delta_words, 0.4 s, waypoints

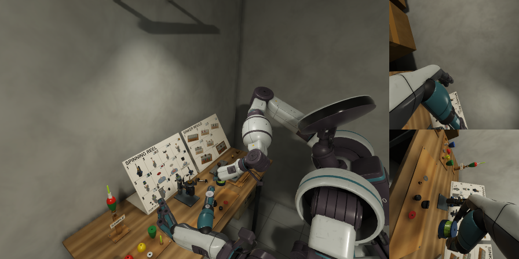R 124 677 874, -17 71 69, -97 1 -24, 27, tips 21 25 153, 22 90 154, 9 54 86. L -33 408 436, -14 -12 98, 97 -24 11, 119, tips 21 14 152, 30 -130 154, 6 -130 154. Base. Camera 817, -1 41 91, 100 3 0

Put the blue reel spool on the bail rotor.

R left 76 up 64 near 9 tipaway 0 close 15t500505499i500496499m500500500 L right 0 tipaway 0t500500500i500500500m500500500 B500500500
